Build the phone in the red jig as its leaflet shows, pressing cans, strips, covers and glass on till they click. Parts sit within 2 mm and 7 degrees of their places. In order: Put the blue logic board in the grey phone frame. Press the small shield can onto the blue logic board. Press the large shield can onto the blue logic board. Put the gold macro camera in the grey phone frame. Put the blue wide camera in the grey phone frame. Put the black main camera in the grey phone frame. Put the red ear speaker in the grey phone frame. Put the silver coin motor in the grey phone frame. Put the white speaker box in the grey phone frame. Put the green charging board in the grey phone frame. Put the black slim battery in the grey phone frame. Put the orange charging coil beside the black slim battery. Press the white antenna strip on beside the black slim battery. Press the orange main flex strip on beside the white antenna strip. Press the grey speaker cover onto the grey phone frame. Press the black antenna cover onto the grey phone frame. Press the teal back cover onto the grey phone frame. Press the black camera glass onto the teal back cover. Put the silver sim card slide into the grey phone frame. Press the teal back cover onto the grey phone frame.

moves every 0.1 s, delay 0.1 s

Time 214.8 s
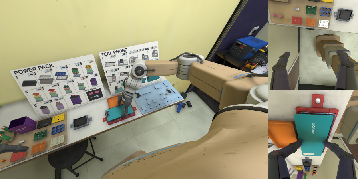C549 R480642325465593486539500408058t500462641i500537642e556563331 L395593254500600500586500551126t500575646i500426647e378501207 E470550

R503502495500501500500
R501501498
hold
R501499499
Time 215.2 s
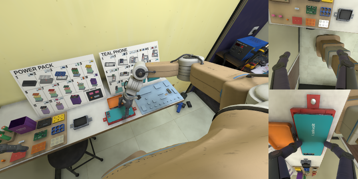C549 R481643324465593486538500407058t500462641i500536642e557564330 L395593254500600500586500551126t500575646i500426647e378501207 E470550

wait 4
R500499499
hold
hold
R501497499t500504500i500494499
R501495499t500501500i500498500
Rt500499502i500501502
Rt500498503i500502503
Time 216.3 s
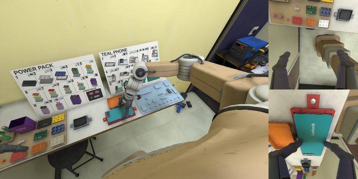C549 R481643324465593486538500407058t500462641i500536642e557564330 L395593254500600500586500551126t500575646i500426647e378501207 E470550

R501498499i500503503
Rt500497502i500503502
Rt500499499i500502499
R501497499
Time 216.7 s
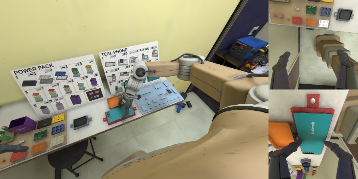C549 R481642324465593486538500407065t500459644i500540645e557563330 L395593254500600500586500551126t500575646i500426647e378501207 E470550

R501495499t500501496i500497492e497494502
Rt500507493i500490486
Rt500511488i500490488
Ri500497493
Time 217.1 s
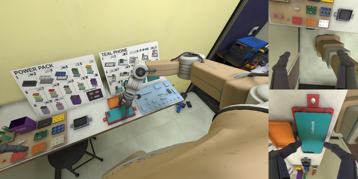C549 R481642324465593486538500407052t500464638i500532635e557562331 L395593254500600500586500551126t500575646i500426647e378501207 E470550

Rt500505494i500498498
Rt500502501i500495498
Rt500503506i500484494
Rt500495504i500499500
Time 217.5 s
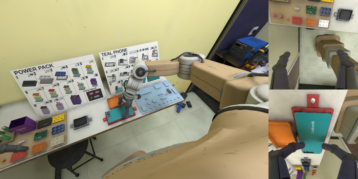C549 R481642324465593486538500407040t500471632i500527630e557562331 L395593254500600500586500551126t500575646i500426647e378501207 E470550

Rt500502496i500501501
Rt500500494i500507503
R500499499t500502496
R494503498
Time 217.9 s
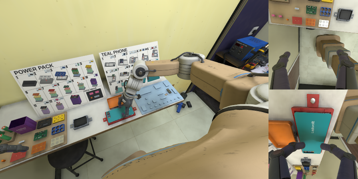C549 R481642324465593486538500407038t500472630i500526630e557562331 L395593254500600500586500551126t500575646i500426647e378501207 E470550

R490507497
R493508498i500501500
R498507499
R501507499
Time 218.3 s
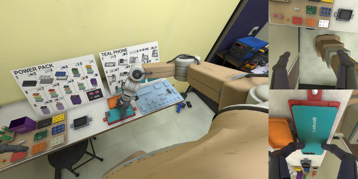C549 R478645323466593486538500408040t500472630i500528631e554564330 L395593254500600500586500551126t500575646i500426647e378501207 E470550

R501507499
hold
R502502499t500496501i500503501
R502495499i500504502
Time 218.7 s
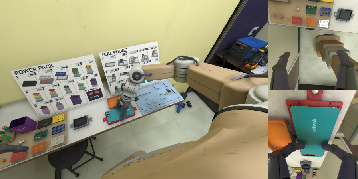C549 R477647323465593486538500407040t500472629i500528629e553565330 L395593254500600500586500551126t500575646i500426647e378501207 E470550

R502488500t500495501
R501488500t500498500
Ri500500499
Rt500501500
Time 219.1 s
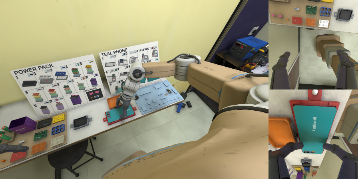C549 R478643323465593486538500407048t500467630i500532631e554563330 L395593254500600500586500551126t500575646i500426647e378501207 E470550

hold
R502498500500499500500t500499500i500501500
R507495503501496499500t500499500
R514492507502493497500
R527491513503487494500
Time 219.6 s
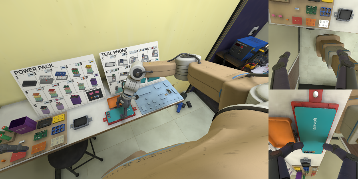C549 R479643324466593486540500409048t500467630i500532630e554562330 L395593254500600500586500551126t500575646i500426647e378501207 E470550

R538492520505480492500t500500501
R544493524506477491500t500503500i500495499
R547494525507475491500t500504500i500495500
R546495524508476491500t500504499
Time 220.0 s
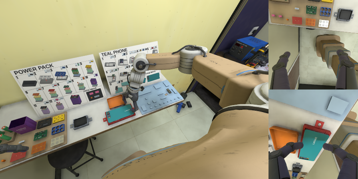C549 R494640332481597485564501423047t500468631i500531630e558555333 L395593254500600500586500551126t500575646i500426647e378501207 E470550

R548496524509475492500t500505500i500496501e511482505
R546497523510476493500t500505499i500495499
R547498524510476494500t500504500i500496500
R547499523510476495500t500503499i500494498
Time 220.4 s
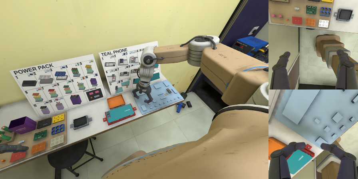C549 R515638344496600494588501452035t500474630i500525630e565547335 L395593254500600500586500551126t500575646i500426647e378501207 E470550

R548499523511475496500t500508497i500487495
R547501523512475497500t500502501i500498501
R548502524512476498500t500502501i500499502
R547502523512476500500t500501502
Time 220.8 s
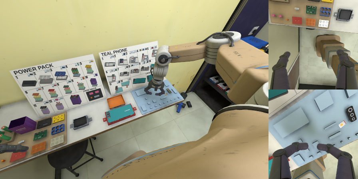C549 R536639355501599511599500488019t500480628i500516628e580544333 L395593254500600500586500551126t500575646i500426647e378501207 E470550

R547503523512476501500t500500499i500497499
R544504521511478501500t500504497i500491496
R540505519510480502500t500501500i500500501
R528506513507485502500i500503502
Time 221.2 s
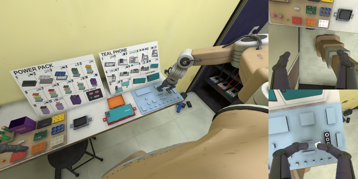C549 R556641366494596526597500523018t500481629i500515629e600543324 L395593254500600500586500551126t500575646i500426647e377501207 E470550

R518506508505490502500
R508503503
R502500500
hold
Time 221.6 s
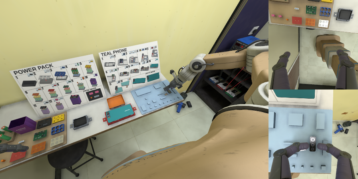C549 R564644371487594532592500538020t500481630i500517630e606544319 L395593254500600500586500551126t500575646i500426647e377501207 E470550

hold
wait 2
R499498498
R498498498
hold
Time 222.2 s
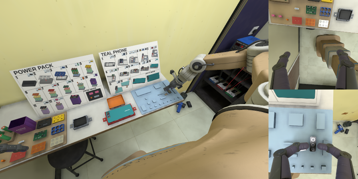C549 R564644371487594532592500538020t500481630i500518631e607544319 L395593254500600500586500551126t500575646i500426647e377501207 E470550

hold
hold
R501504499500499500500
R501510499
R501510498
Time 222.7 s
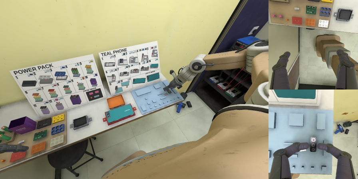C549 R564645371487594532592500539020t500481630i500518631e606544319 L395593254500600500586500551126t500575646i500426647e377501207 E470550

R500506499
R500502498
hold
hold
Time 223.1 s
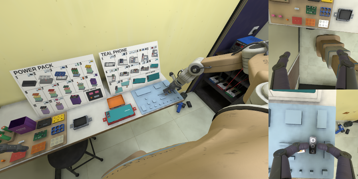C549 R564648371487594532592500539020t500481630i500518631e605546320 L395593254500600500586500551126t500575646i500426647e377501207 E470550

Rt500505500i500495500
hold
Rt500505500i500495500
Rt500498500i500499500
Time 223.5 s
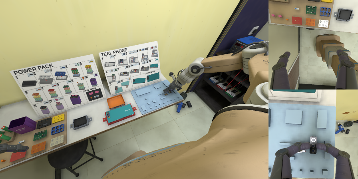C549 R564648370487594532592500539013t500485630i500515631e605546320 L395593254500600500586500551126t500575646i500426647e377501207 E470550

Rt500500499i500496498
hold
Rt500502499
hold
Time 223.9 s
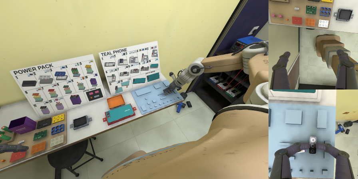C549 R564648370487594532592500539013t500484630i500514631e605546320 L395593254500600500586500551126t500575646i500426647e377501207 E470550

hold
R500494499
R498489499
R492488495
R484489491e495494505
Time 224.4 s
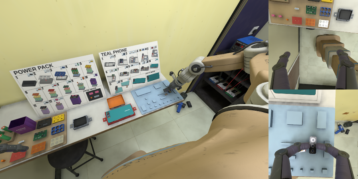C549 R564646371487594532592500539013t500484630i500514631e606545320 L395593254500600500586500551126t500575646i500426647e377501207 E470550

R467490484
R453491477
R446492473
R445493472
